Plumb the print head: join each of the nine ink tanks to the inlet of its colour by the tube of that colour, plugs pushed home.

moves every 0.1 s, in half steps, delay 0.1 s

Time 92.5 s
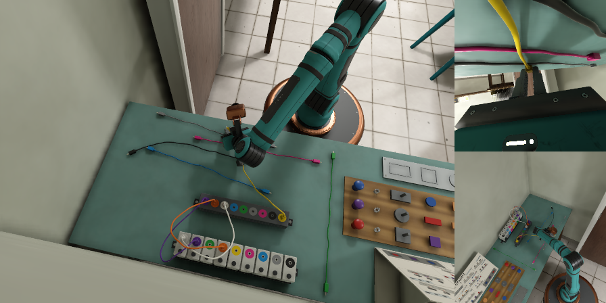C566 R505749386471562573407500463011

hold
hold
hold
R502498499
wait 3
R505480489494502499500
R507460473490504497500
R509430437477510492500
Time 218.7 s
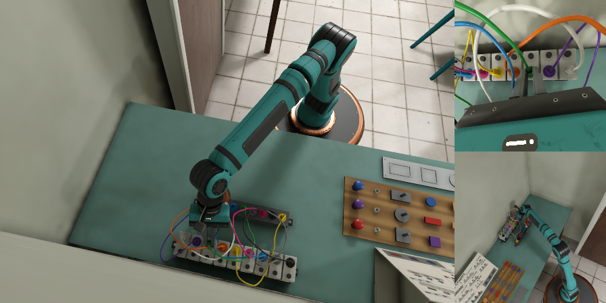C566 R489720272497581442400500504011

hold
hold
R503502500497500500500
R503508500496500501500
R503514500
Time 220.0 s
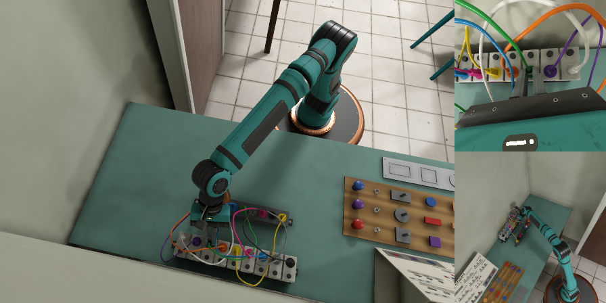C566 R489723272496579438400499505011

hold
R503520500
R503508500
R503496500
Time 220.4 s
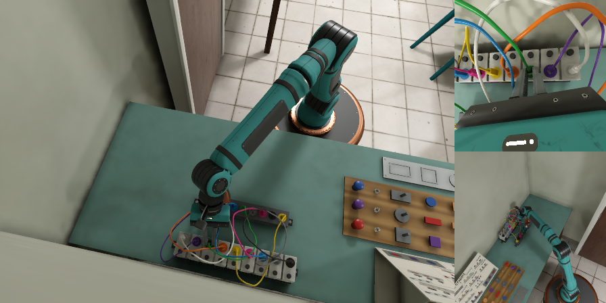C566 R489723272496579438400499505011

R503494500
hold
hold
hold
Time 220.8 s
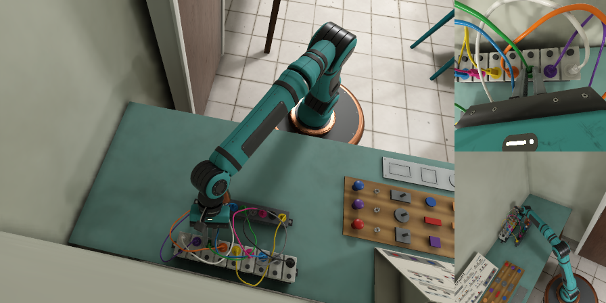C566 R489723272497580441400500505011

hold
R504494502500500500510
R504494502500500500509
hold
hold
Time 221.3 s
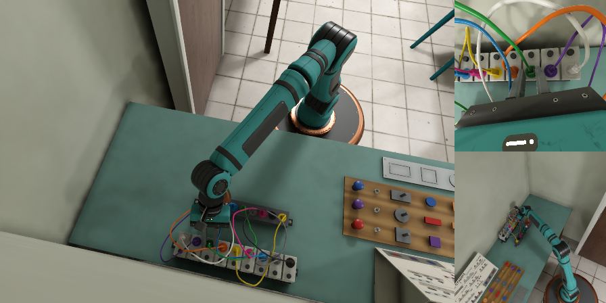C566 R490723272497580441400500505020

R501496502
R501488504
R503474510
R502444523
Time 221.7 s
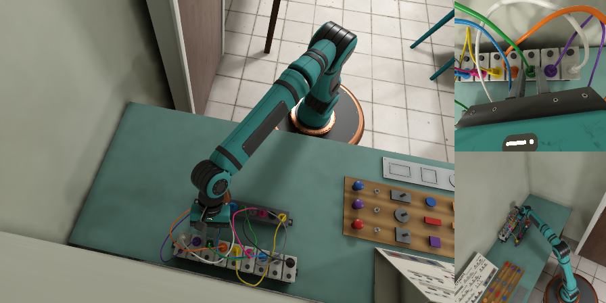C566 R490723272497580441400500505020

R501414536
R502386548
R503372555
R506368560
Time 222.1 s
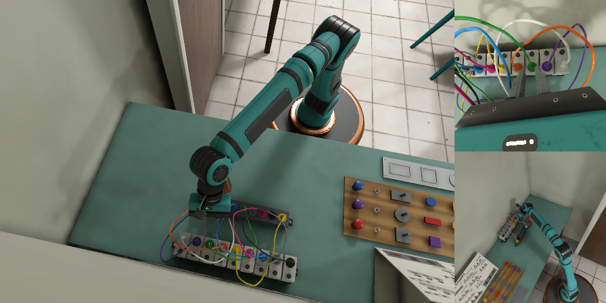C566 R490708278497580441400500505020

R510382569497498500519
R524418588493498500500
R539460612486500501500
R555500635481500501500
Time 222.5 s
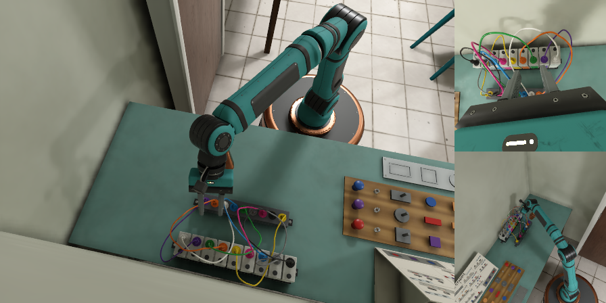C566 R492691290498579439400500504039

R566526647478500501500
R569542655477500502500
R569546655477500499500
R567544649478500501500
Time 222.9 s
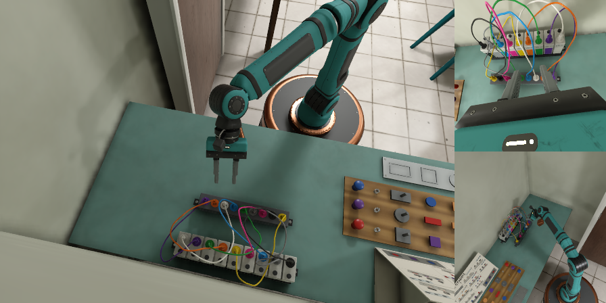C566 R502695314497570429400500504039

R560540632483500500500
R546530595488500501500
R529518561493500500500
hold
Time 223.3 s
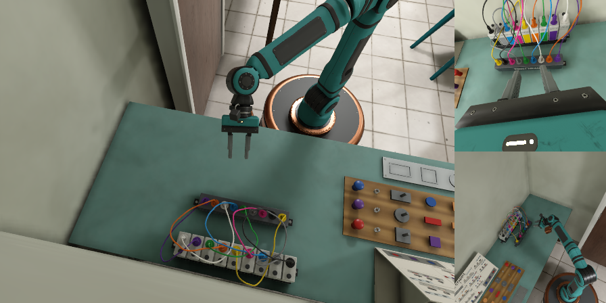C566 R512701334497562422400500504039

R505502511
hold
hold
hold
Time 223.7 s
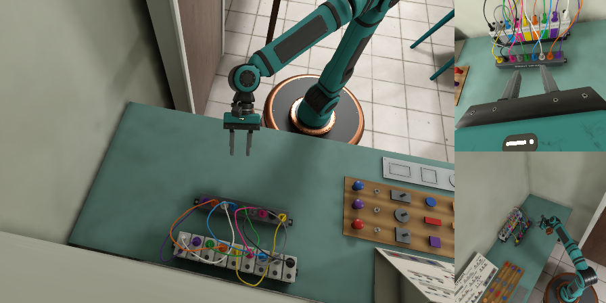C566 R513702336497562421400500504039

hold
hold
hold
R510502497500500500482
R522510489503498500500
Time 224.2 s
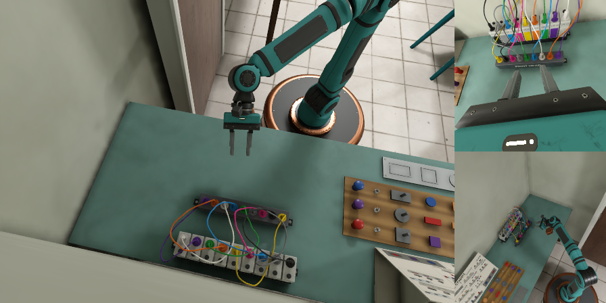C566 R513702336497562421400500504039

R549528472510496500500
R577548452514492499500
R604566435520488500500
R619578426523486501500
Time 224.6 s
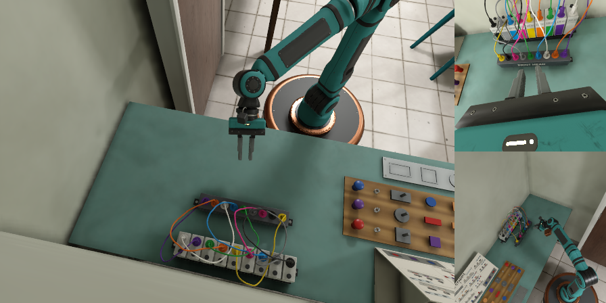C566 R519706332498565424400500502021

R626584419523486501500
R625586413523486501500
R608588400520488500500
R585584389516490501500
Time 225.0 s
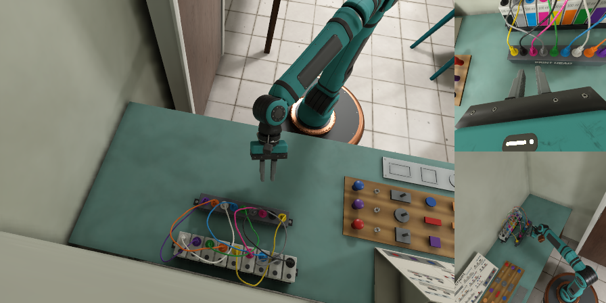C566 R539720319503574433400500495021

R556572396
R532556415
R516538439
R506528461
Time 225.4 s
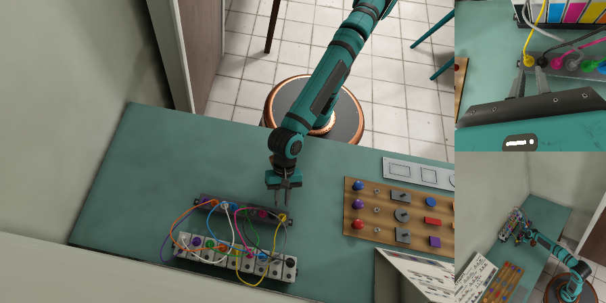C566 R550733301506579439400500490021

R502518476
R501510487500500500500
R501502494
R500500497500500500478
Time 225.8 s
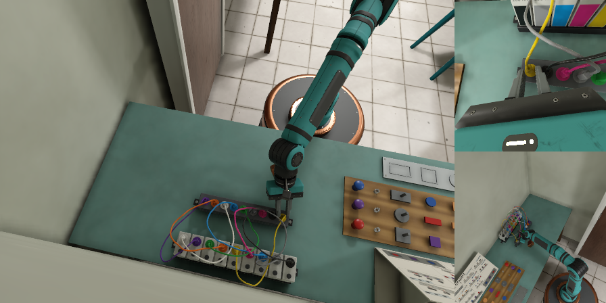C566 R551737296506579439400500490021

R500498500
hold
hold
hold
hold
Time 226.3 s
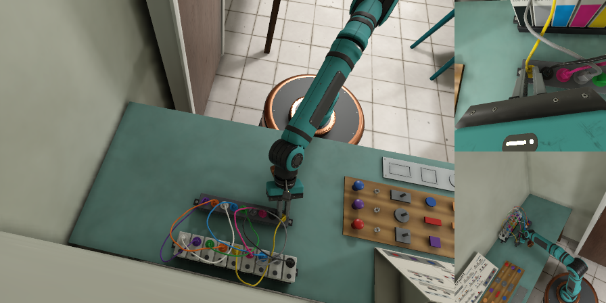C566 R551738295506579439400500490012

R501498504490500500500
R500498507482500498500
R500502507
R502504506490500500500
R501508504
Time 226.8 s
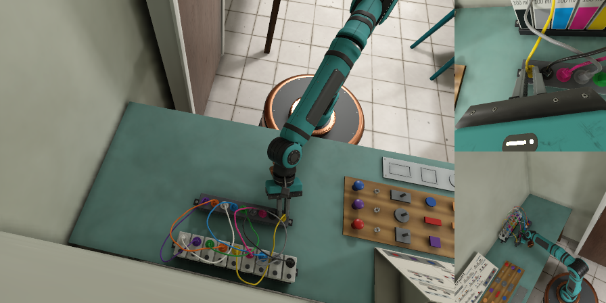C566 R551738296507574433400500490012

R501510504
R501510504
hold
hold
